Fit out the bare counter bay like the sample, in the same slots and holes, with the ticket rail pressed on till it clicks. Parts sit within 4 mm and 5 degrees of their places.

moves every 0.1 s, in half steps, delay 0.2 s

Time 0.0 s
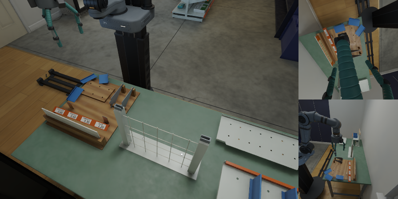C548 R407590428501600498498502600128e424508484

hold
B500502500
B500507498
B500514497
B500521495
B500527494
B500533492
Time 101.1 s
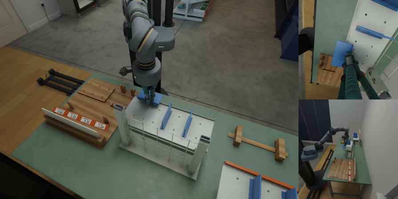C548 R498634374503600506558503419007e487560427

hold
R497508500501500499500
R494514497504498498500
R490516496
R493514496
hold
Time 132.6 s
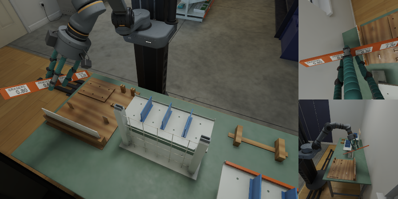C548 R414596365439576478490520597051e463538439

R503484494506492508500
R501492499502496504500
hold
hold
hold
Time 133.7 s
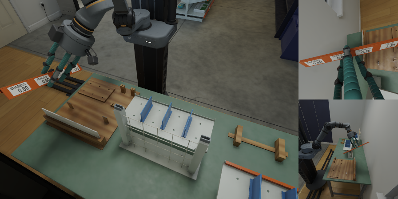C548 R416591364434571475477512597051e466537440

B499485544
B499481552
B499478560
B497475567
B495473572
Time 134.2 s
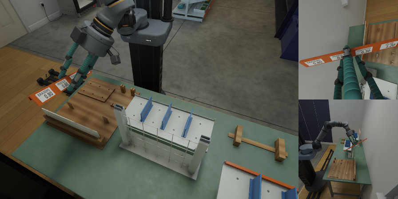C548 R436590357438571466462512592051e472537440

B493472576
B491472578
B490472578
B489474576
B488476573
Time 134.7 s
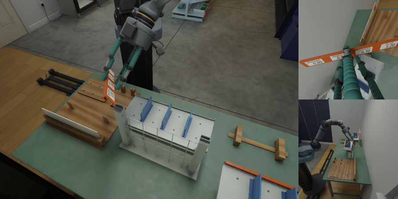C548 R477591359452571448436512576051e488537449

B487478567
B487481560
B489485553
B491488544
B492491534
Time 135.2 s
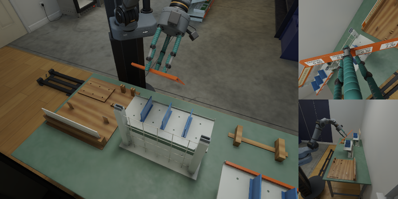C548 R510590372466571438419512558051e498537463

B494494523
B497497511
hold
hold
hold
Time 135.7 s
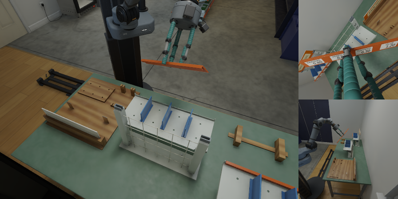C548 R520590378471571436415512551051e501537468

hold
R501502501
R504518501500496506500
R509536502498490511500
R516554506497486519500
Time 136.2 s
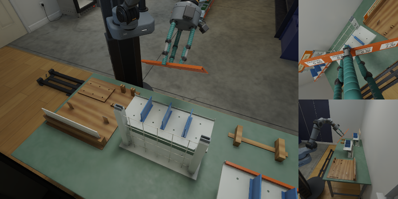C548 R520592378470571436414510551051e501537467

R523568513496482523500
R532580518496480529500
R532584521497480530500
R534586522497480530500
R531588520496480531500
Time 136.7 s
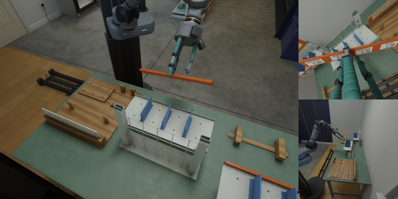C548 R527611382467561428407491536051e510543468

R525590511498480533500
R518588498498482533500
R505576480499486528500
R494560471500488524500
R487540470500490518500
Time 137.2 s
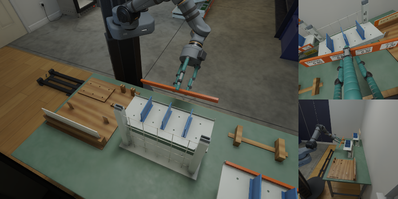C548 R533635382463548420409464521051e525560465

R490522475499492513500
R494508486
hold
hold
R499500501
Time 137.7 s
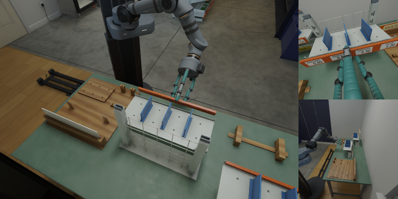C548 R531641377462544418412455516051e526566461

hold
hold
hold
R492502485495500503500
R486506471489500503500
R483506468490500502500
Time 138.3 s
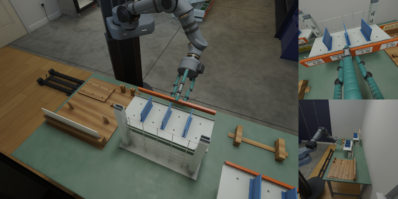C548 R530641377462544418412455516051e526566461

R489504477496500502500
R492502485
R497506492
R497510497497500500500
R499512499496500502500
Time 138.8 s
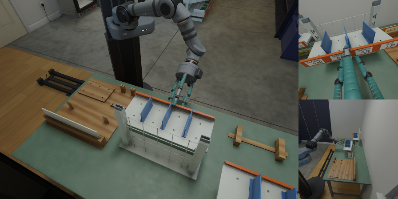C548 R527642371461538416413454519051e525572457

R500510500493500505500
R499506501490500505500
R500504500490500505500
R500502500490500505500
hold
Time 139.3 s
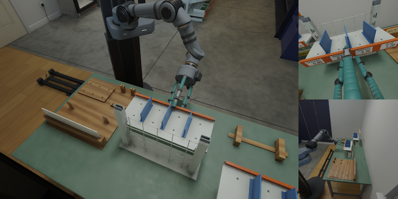C548 R527645370460532414415453522051e527577457

hold
hold
hold
R500502500497500500511
hold
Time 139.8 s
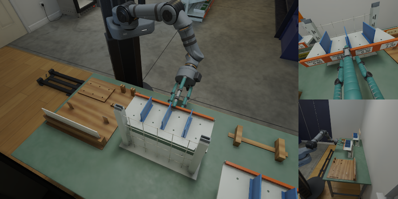C548 R527645370460529413415452523051e528578457

hold
hold
hold
hold
hold
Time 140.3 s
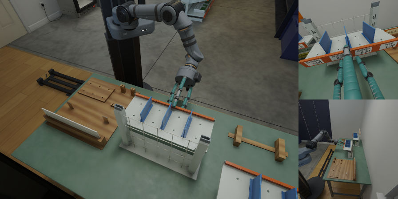C548 R527645370460529413415453523059e528579457

hold
R500500500503500500500
R500502497507500498500
R498506496505500497500
R497512497504500498500
R499516499
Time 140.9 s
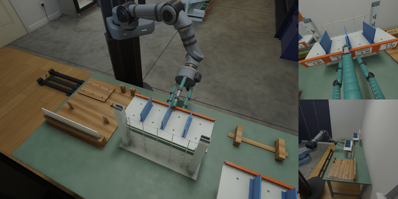C548 R527645370460531414415453522062e527578456

R500514500
R500516500
R500520500
R500522500
hold
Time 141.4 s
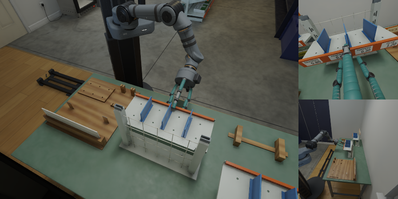C548 R527648370460532414415453522064e527580456

hold
R500512500506500500480
R500502500
R500498500
R500498500
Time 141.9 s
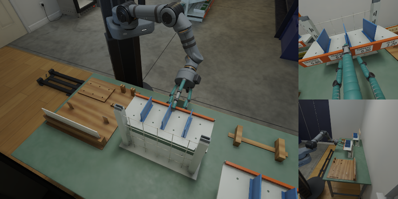C548 R527648370460530413415453523062e528581456

R500500500
R500498500
R500494500503500500492
R500490500
R500490500
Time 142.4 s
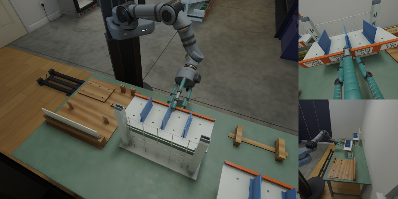C548 R526646369460532414415453522051e527578456

hold
hold
hold
hold
R501498501
R503502503
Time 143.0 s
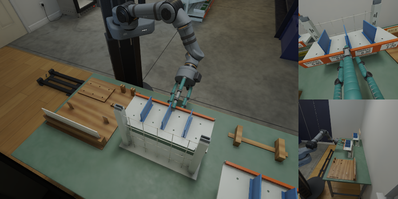C548 R527645369461534415414453521051e526576456

R504504504
R504504504
hold
R503502503500498500515
hold
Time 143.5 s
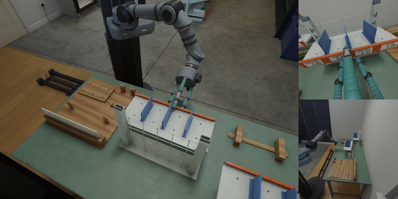C548 R527646370460532414415453522051e527578456

R501500501
hold
hold
hold
hold
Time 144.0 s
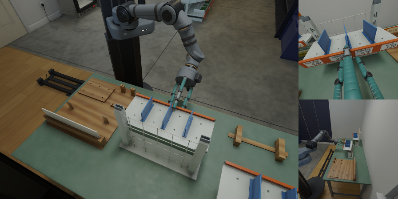C548 R527646370460532414415453522054e527578456

hold
R500500503
R507494519
R516488536
R521484540
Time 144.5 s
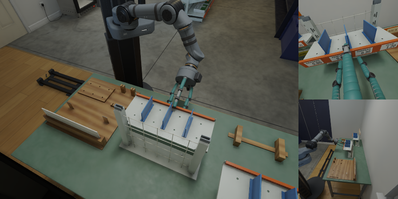C548 R528646371461532414415453521066e527578457

R518486534
R508494521
hold
R499500499
hold
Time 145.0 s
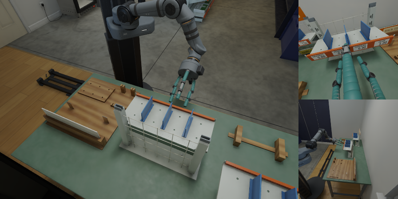C548 R531643379461532414414453521066e530574462

R500498500500500500466
R499486510506500503500
R497468519513500506500
R486448525522500509500
R470436524528498511500
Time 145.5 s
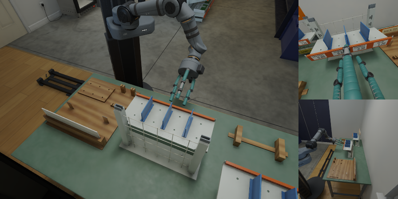C548 R531640381460535415416450519050e529569463

R450438523530498511500
R436448521530498511500
R432456519529498513500
R435462519528496511500
R451468515520498507500
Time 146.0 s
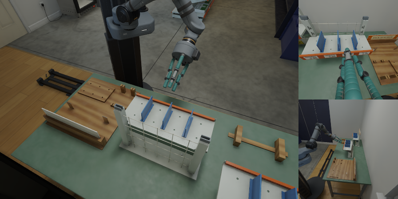C548 R520626387458551425420440503032e518550467

R469476510514500505500
R488488505
R497498500501500501500
R500500500
hold
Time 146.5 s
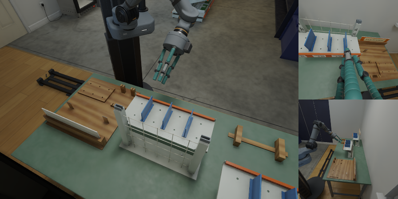C548 R510619390457559431424436493032e507540469

hold
R500490500e500490500
R500474500e500474500
R500458500e500460500
R500450500e499454501
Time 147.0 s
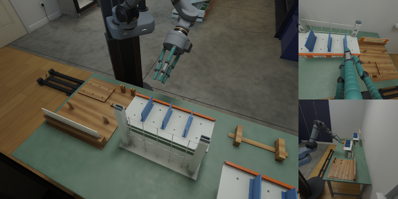C548 R510617390457559431424436493032e506537469

R500450500e497454503
R500454500e499456501
R500464500e501460499
R500478500e505470494
Re503486497
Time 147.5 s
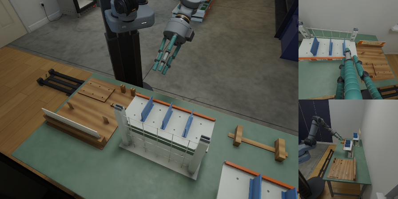C548 R510604390457559431424436493032e506525470

hold
hold
hold
hold
B501501498
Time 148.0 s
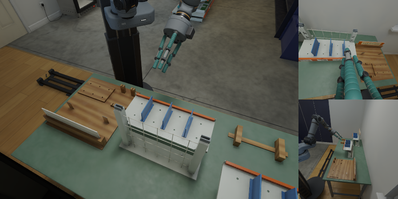C548 R510603390457559431424436493032e507524469

B504504491
B508508480
B513512468
B517517457
B519522448
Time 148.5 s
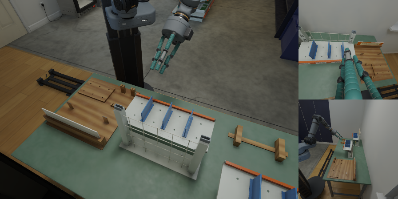C548 R505603385454558433423436497032e506523464

B522527440
B524531434
B524535428
B523538424
B522540422
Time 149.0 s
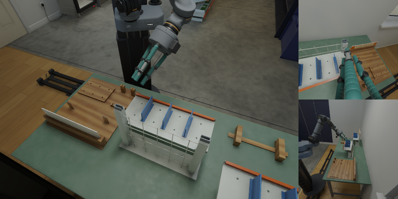C548 R486603371441559444424436513032e504523451

B520541422
B517542424
B513541427
B510538432
B508534438
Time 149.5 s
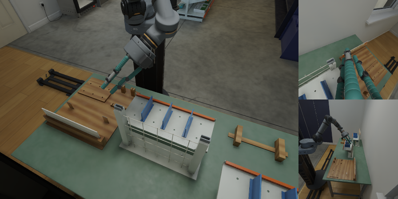C548 R457603364427559466432436536032e497523432

B505530446
B502525455
B501519466
B501513476
B501507487
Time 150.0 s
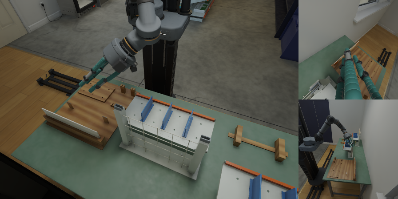C548 R440603368421559481440436548032e493523427

hold
hold
hold
hold
hold
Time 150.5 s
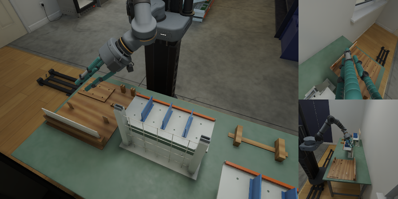C548 R438603369421559483442436550033e492523427

hold
hold
R490514499505498497500
R480530498512496492500
R467548498521494489500
